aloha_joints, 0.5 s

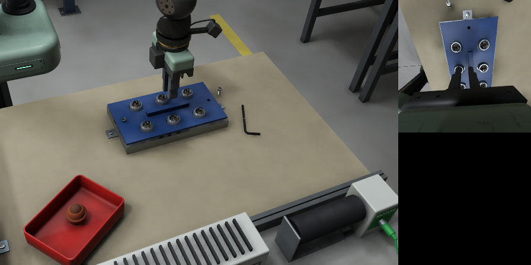R joints -51 34 -10 92 7 54 128, 441 383 74, 0 0 -100, 100 1 0, 17. Torso joints 482. Camera 1154 51 751, -60 36 -71, 42 90 9
[-0.892, 0.592, -0.178, 1.613, 0.118, 0.947, 2.239, 0.15, 0.482]

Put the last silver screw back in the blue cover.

[-0.894, 0.770, 0.033, 1.289, -0.034, 1.083, 1.618, 0.15, 0.482]
